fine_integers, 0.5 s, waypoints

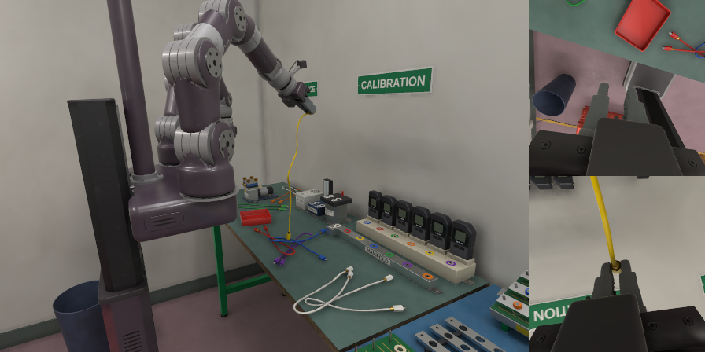R 514 100 484, 77 19 -60, -24 97 0, 12. L 293 396 306, 1 0 -100, 10 -99 0, 23. Base. Camera -95 -831 533, 40 88 -25, 90 -42 -5
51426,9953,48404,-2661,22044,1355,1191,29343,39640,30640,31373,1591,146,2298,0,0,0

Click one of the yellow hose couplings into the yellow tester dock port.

58575,452,50128,3619,21972,3528,0,29368,39610,30646,31372,1592,143,2298,2,5,0
